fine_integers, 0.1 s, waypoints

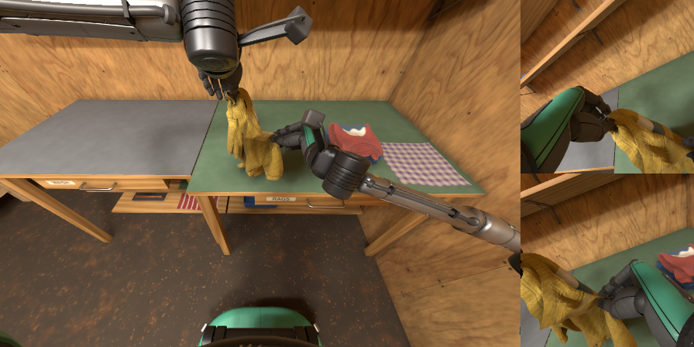R 518 -44 1022, 51 70 -49, 85 -49 19, 0, tips 16 39 125, 22 52 126, 3 47 125, -12 47 122, -28 49 109. L 526 62 1129, 37 1 -93, -90 -25 -37, 0, tips 17 -49 123, 21 -63 125, 4 -51 126, -13 -52 122, -28 -54 109. Base. Head 0 40. Camera 139 0 1295, 68 0 -74, 0 -100 0
51777,-4396,102236,-20506,-13319,-13311,0,1615,3899,12495,2179,5171,12609,290,4713,12502,-1244,4689,12200,-2787,4860,10944,52607,6196,112925,-22655,17539,-4253,0,1701,-4903,12253,2130,-6323,12510,365,-5127,12623,-1277,-5201,12195,-2773,-5386,10944,0,0,0,6,7014

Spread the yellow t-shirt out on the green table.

51510,-5861,104112,-19841,-15876,-11780,0,1932,7203,10860,1847,3201,11688,477,3922,12045,-1244,4685,12201,-2778,4857,10944,51939,6538,112560,-21741,19480,-4915,0,1891,-7432,10827,1977,-4769,11965,477,-4107,12065,-1276,-5206,12193,-2775,-5391,10943,-18,18,0,159,7038
